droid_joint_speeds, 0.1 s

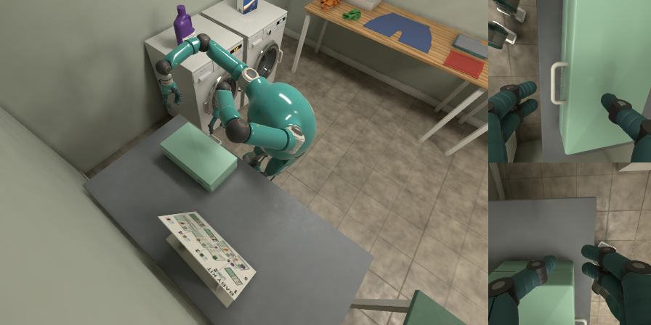R joints 129 89 -94 97 -69 88 8, 511 -333 982, 2 6 -100, -89 -45 -4, 28, tips 0 -23 145, 12 22 147, -12 22 146. L joints 148 33 -84 112 -70 86 134, 347 -52 998, 22 11 -97, 87 42 25, 75, tips 0 46 146, 12 -46 146, -12 -46 147. Torso joints 390. Base. Camera 589 702 1967, -25 -45 -86, -91 42 5

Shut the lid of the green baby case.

done
